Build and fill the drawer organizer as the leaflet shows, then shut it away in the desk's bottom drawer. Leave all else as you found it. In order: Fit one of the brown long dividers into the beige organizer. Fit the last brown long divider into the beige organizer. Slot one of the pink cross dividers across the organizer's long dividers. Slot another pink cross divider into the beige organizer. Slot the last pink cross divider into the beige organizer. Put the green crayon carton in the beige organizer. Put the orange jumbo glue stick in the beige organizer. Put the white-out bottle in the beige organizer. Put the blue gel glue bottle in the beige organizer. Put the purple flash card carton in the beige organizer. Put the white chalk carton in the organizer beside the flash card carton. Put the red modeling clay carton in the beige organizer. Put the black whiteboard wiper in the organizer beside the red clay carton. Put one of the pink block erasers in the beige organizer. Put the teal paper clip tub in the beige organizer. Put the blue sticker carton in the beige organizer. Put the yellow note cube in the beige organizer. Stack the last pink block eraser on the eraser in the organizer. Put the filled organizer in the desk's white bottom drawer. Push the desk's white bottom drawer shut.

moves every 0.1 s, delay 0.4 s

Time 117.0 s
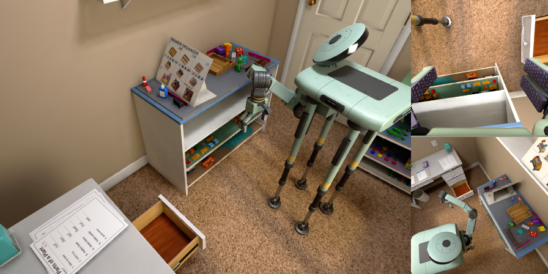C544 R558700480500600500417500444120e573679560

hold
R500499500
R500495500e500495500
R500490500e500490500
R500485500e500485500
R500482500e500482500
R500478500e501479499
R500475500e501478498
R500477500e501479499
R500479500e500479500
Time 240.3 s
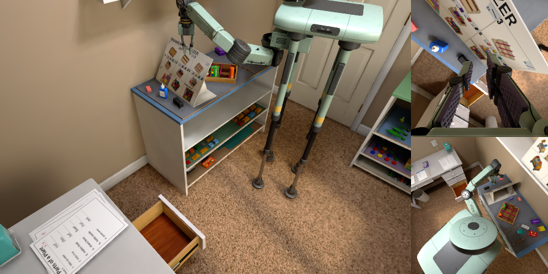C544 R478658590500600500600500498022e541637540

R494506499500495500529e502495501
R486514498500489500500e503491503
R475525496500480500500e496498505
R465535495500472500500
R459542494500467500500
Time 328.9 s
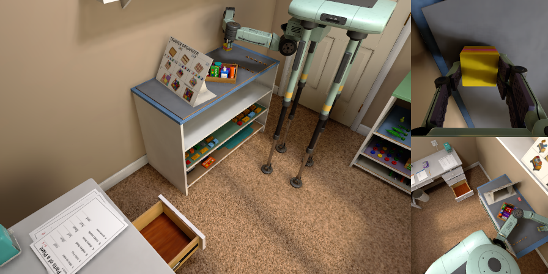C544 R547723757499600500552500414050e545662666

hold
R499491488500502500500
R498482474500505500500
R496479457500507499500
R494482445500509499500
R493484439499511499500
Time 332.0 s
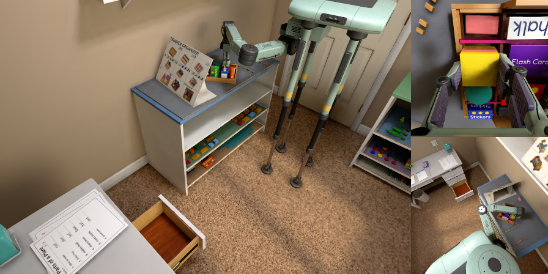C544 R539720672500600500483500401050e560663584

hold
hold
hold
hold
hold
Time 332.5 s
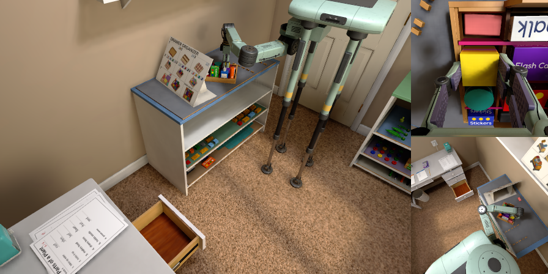C544 R539722672500600500483500401056e560664583

R499489500500499500500
R494479501500498500500
R475476503500491500500
R456479506500484499488
R441482509500478500500
R436486510500475500500
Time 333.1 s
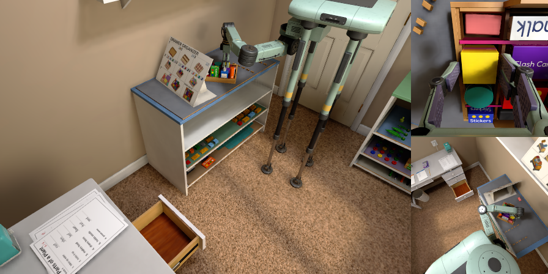C544 R537716672499600500486500401061e560662584

R434492510500473501500
R434498510500473501500
R435509510500474501500
R437519509500477501500
R442527508500480502500
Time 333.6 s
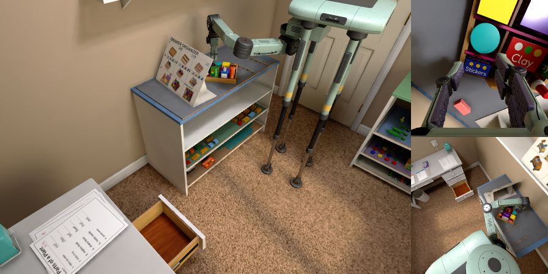C544 R505709677501600500528500404049e552657598

R449528507500483502500
R462522506500488502500
R477514503500493502500
R489507501500496502500
R496503500
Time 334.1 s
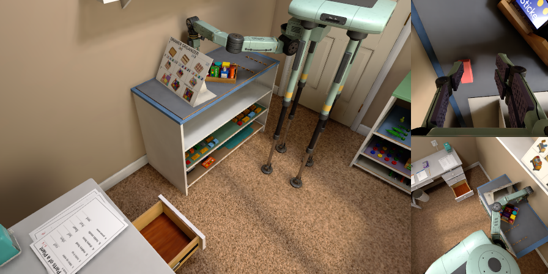C544 R475719681502600500562499421049e543662620

hold
hold
R500507500499501500500
R500514501499502500500
R500515501
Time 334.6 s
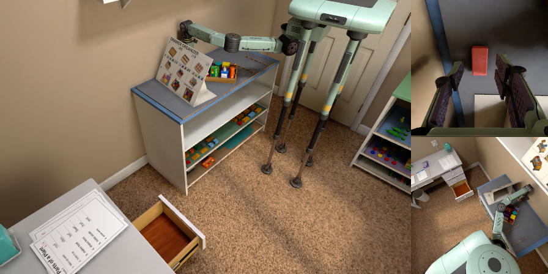C544 R471722682500600501565500424049e542664625

R500510500
hold
hold
R500500500500500500466
hold
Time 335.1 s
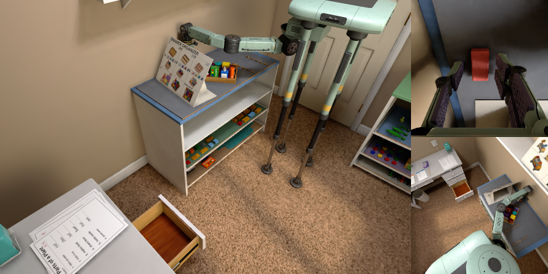C544 R471727682500600500564500423049e541666626

hold
hold
hold
hold
hold
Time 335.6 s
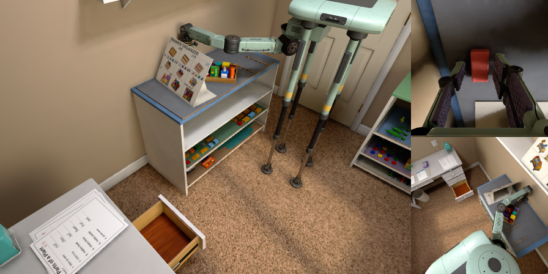C544 R471727682500600500564500423036e541666626

hold
hold
hold
hold
hold
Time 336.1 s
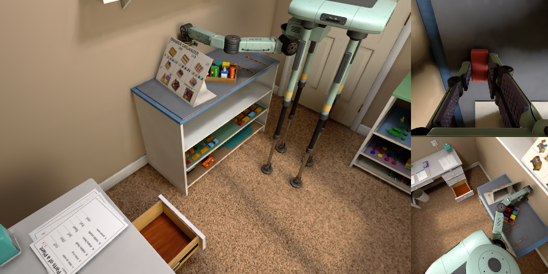C544 R471727682500600500564500423024e541666626

R512487498500498500500
R526473496500496500500
R540464493500494500500
R551463492501492499500
R556463491500491499500
R558463490500491499500
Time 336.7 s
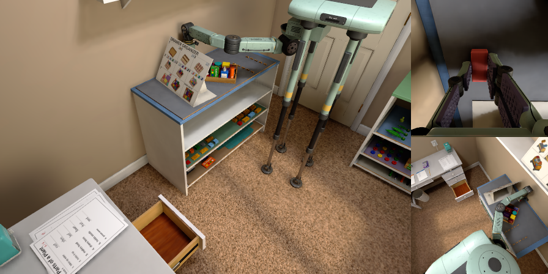C544 R478720681499600500567500426024e543663620

R559464491500490498500
R559469490500487498500
R559484490500481498500
R562500490500476498500
R561517491500477498500
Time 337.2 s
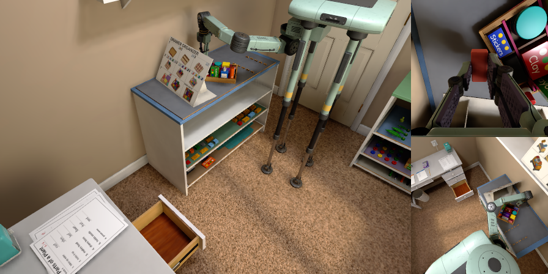C544 R508701676498600500579501439024e552651599

R558528491500480499500e516507476
R555533491500483499500e515509477
R547529492500487499500
R536522494500491499500
R523514497500494499500
